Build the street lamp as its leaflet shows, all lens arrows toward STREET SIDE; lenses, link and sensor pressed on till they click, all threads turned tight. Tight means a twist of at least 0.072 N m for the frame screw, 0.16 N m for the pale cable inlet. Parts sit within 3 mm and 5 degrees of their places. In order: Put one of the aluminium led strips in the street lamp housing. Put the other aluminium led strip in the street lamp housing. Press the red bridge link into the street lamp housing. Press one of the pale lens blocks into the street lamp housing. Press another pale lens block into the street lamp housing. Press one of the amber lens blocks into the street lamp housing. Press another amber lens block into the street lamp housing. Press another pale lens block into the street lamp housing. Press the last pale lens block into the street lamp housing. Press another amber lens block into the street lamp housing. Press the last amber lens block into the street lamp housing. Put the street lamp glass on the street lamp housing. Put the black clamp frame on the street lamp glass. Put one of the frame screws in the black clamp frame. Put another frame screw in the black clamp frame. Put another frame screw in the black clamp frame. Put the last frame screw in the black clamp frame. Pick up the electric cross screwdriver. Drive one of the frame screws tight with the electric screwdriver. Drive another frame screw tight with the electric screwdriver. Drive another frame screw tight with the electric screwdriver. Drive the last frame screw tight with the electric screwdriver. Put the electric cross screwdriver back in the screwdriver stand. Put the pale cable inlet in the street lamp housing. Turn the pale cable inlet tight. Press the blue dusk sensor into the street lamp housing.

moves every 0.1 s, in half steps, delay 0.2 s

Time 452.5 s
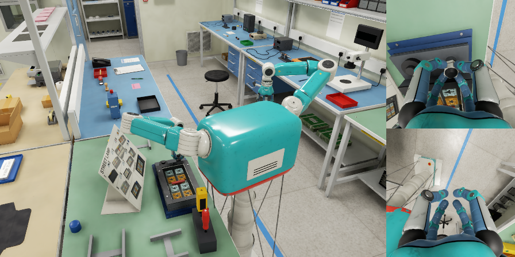C532 R598690616500600500599500489017t500485623i516500623m500515623r485500623e668632598 L471748575500600500567500574020t500517621i518500622m500484621r481500622e423664529

L505500496501598498500i479502488m500516491r522502488
L503500495500598500500i479502488r522502488
L503502495500598500500i479502488r522502488
L503500495500596500500i479502488r522502488
L503500495499596497500i479502488r522502488
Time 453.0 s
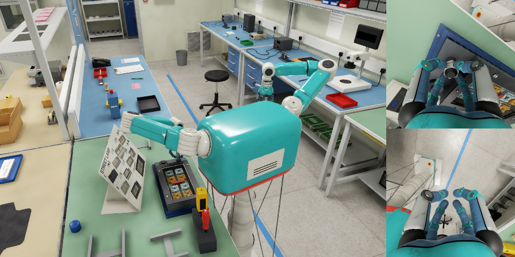C532 R598690616500600500599500489017t500485623i516500623m500515623r485500623e668632598 L471748575500600501600500503020t500517622i518500622m500484621r482500622e424663529

L503502495499598497500i479503488r522503488
L503502495500598500500i479503488r522503488
L501500494500598500500i479503488m500516492r522503488
L501500494500596500500i479503488r522503488
L501502494500596500500i479503488r522503488
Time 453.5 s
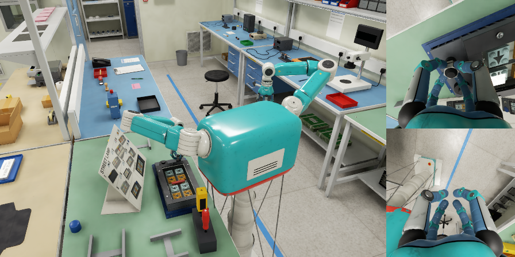C532 R598690616500600500599500489017t500485623i516500623m500515623r485500623e668632598 L471748576500600501557500418020t500517621i518500622m500484621r481500622e424662530

L501502494500596500500i479503488r522503488
L501502494498598499500i479503488r522503487
L500500496498598499500i479503488r522503487
L500502496501592498500i479503488r522503487
L500502496501560498500t500487493i479503488r522503488
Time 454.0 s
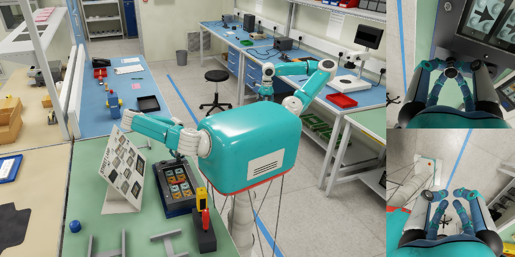C532 R598690616500600500599500489017t500485623i516500623m500515623r485500623e668632598 L471748575500600501473501404020t500517621i518500622m500484621r481500622e425661531

L498500495500524500500i479503488r522503488
Li479503488r522503488
Li479503488r522503488
L501498498500500500500t500489495i483502491m500513494r518502491
Lt500496498i493501497m500505498r507501497
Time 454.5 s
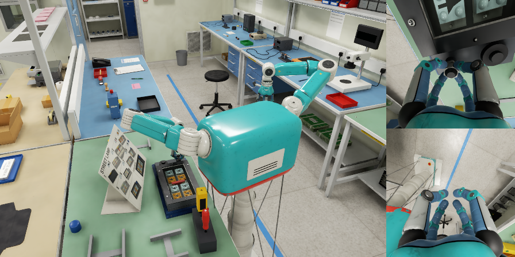C532 R598690616500600500599500489017t500485623i516500623m500515623r485500623e668632598 L471748575501600501433501426020t500517621i518500622m500484621r481500622e424660531

Lt500501500i501500500m500499500r499500500
Lt500502500i502500500m500498500r498500500
Lt500503500i503500500m500497500r497500500
Lt500504500i504500500m500496500r497500500
Lt500505500i505500500m500493500r495500500
Lt500505501i505500501m500493501
Lr497500501
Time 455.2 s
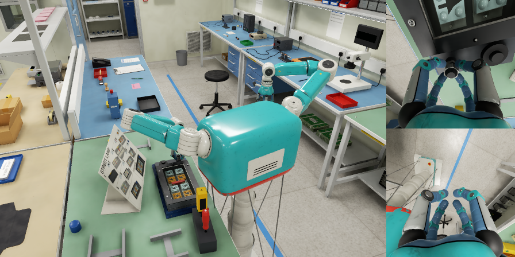C532 R598690616500600500599500489017t500485623i516500623m500515623r485500623e668632598 L471748575501600501433501426025t500520622i520500622m500482622r478500622e425661531

Lt500502501
L500496500500498500500m500498501
L499496497500486500500i501500500
L500496496499468502500t500501500
L500496496497436501500
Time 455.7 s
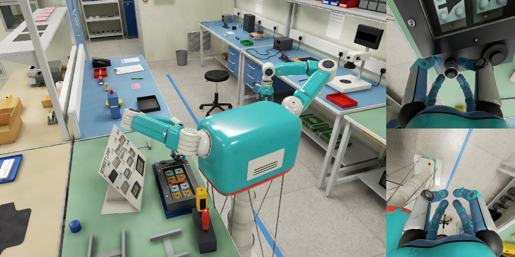C532 R598690616500600500599500489017t500485623i516500623m500515623r485500623e668632598 L471748575501600501434501425038t500526623i526500623m500474623r474500623e425661531

L501496498500406500500
L500498500499392502500
L501498498499388502500e498506499
L501498498500386500500
L500496500500386500500
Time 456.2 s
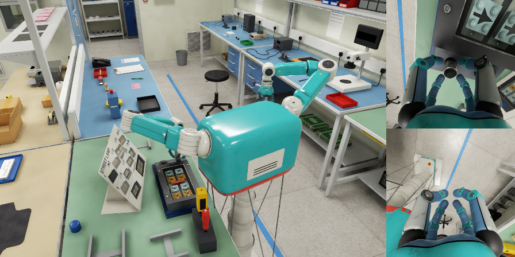C532 R598690616500600500599500489017t500485623i516500623m500515623r485500623e668632598 L471748575500600500492500400040t500527623i526500623m500474623r474500623e424662530

L500498500499388502500
L501498498499388502500e500506500
L501498498500388500500
L500496500500388500500
L501498498499386502500
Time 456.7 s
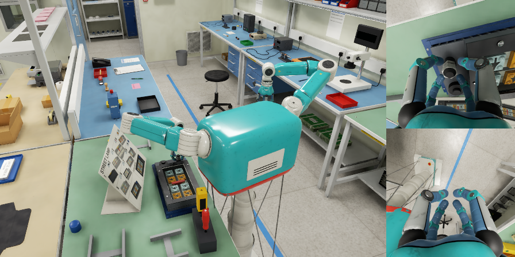C532 R598690616500600500599500489017t500485623i516500623m500515623r485500623e668633598 L471748575500600500582500443040t500527623i526500623m500474623r474500623e423664529

L501498498499386502500
L501498498500388500500e499506497
L501498498500388500500
L501498498499386502500
L501498498497388501500
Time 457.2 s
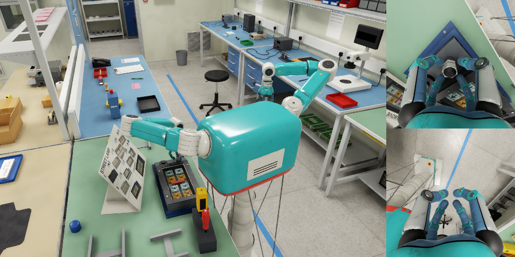C532 R598689616500600500599500489017t500485623i516500623m500515623r485500623e668632598 L471748575500600500591499542040t500527623i526500623m500474623r474500623e423667528

L500496500499388502500
L500496500499386502500
L501498498499388502500e499510497
L501498498500388500500
L501498498500388500500
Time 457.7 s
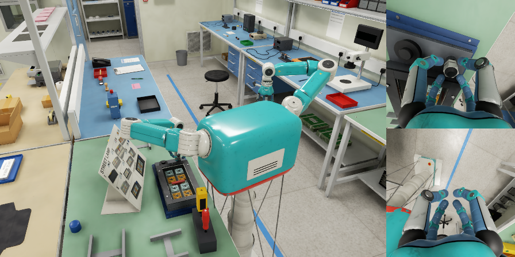C532 R598690616500600500599500489017t500485623i516500623m500515623r485500623e668632598 L471747575500600500520500598040t500527623i526500623m500474623r474500623e422670527

L501498498499392502500e499510497
L500498500499428502500
hold
L501498498500494500500
Lt500497500i497500500m500503500r504500500
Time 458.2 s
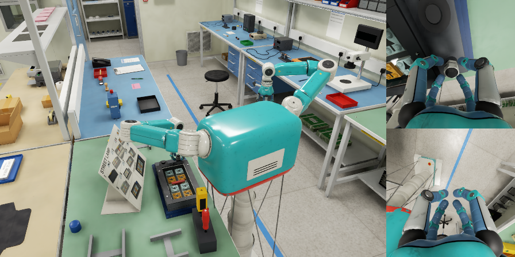C532 R598690616500600500599500489017t500485623i516500623m500515623r485500623e668632598 L471748575500600500427500568040t500527623i526500623m500474623r474500623e422673526

Lt500489500i489500500m500512500r512500500
Lt500489500i489500500
Lt500497499i494500498m500506498r506500498
Lt500493496i489500494m500511494r512500493
Lt500486492i483500489m500519488r520500487
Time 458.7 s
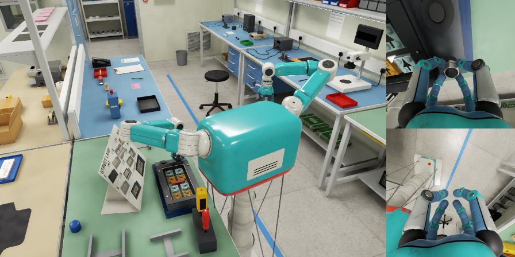C532 R598690616500600500599500489017t500485623i516500623m500515623r485500623e668632598 L471748575500600500425500566030t500522623i522500623m500479624r479500624e422673526

Lt500484491i482500489m500520488r522500487
Lt500485492i483500491r521500488
Lt500488493i487500493m500516491r518500490
Lt500491496i491500496m500512494r514500493
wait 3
L501494498500518500500
L501496498500556500500
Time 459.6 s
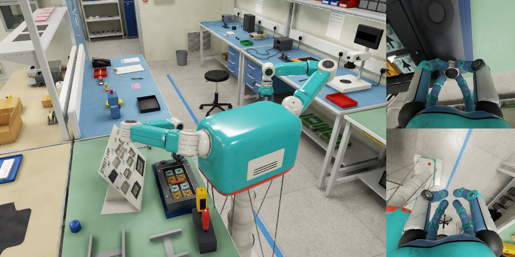C532 R598690616500600500599500489017t500485623i516500623m500515623r485500623e668632598 L471748575500600500425500566024t500520622i516500621m500483622r482500622e422673526

L501498498501586498500
L503498499501596498500
L503498499501596498500t500489495i490501495m499513494r515501492
L503500499501596498500t500487493i487501493m499515492r518501490
L503502499501596498500t500485492i484501491m499519489r521501488
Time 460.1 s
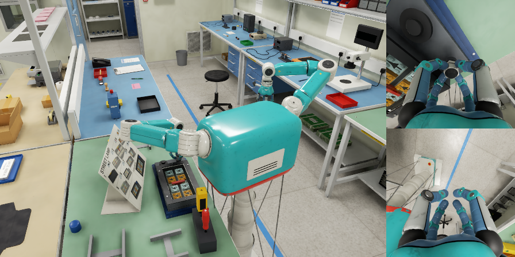C532 R598690616500600500599500489017t500485623i516500623m500515623r485500623e668632598 L471748575500600500470500595024t500520622i516500621m500483622r482500622e422672526

L504502497501596498500i484501491m499519489r520501488
L504502497501598498500i484501492m499519490r520501489
L504500497501598498500i485501492m499518490r520501489
L505500496500598500500i485501492m499518490r520501489
L505502496500598500500i485501492m499518490r520501489
